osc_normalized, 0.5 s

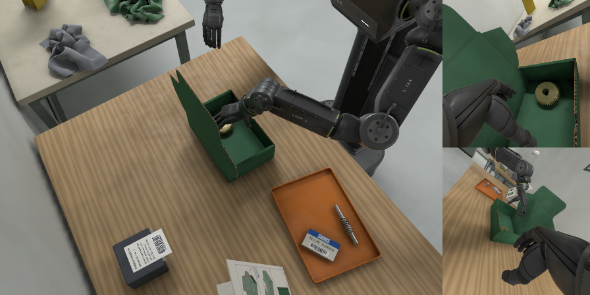R 431 -270 954, 9 11 -99, 57 81 14, 46, tips 12 10 105, 17 69 105, 3 68 105, -11 69 102, -23 71 91. L 552 15 903, -1 1 -100, -77 64 2, 81, tips 12 8 104, 17 -87 105, 4 -87 105, -11 -87 102, -23 -85 87. Base. Camera 864 566 1872, -21 -45 -87, -85 52 -6

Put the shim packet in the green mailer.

[-0.001, 0.002, 0.001, 0.000, 0.000, 0.000, -0.15, 0.000, 0.000, 0.000, 0.000, 0.000, 0.000, 0.000, 0.000, 0.000, 0.000, 0.000, 0.000, 0.000, 0.000, 0.000, -0.027, 0.717, -0.065, -0.034, -0.014, 0.472, -1.00, 0.000, 0.000, 0.000, 0.000, 0.000, 0.000, 0.000, 0.000, 0.000, 0.000, 0.000, 0.000, 0.000, 0.000, 0.000, 0.000, 0.000, 0.000]
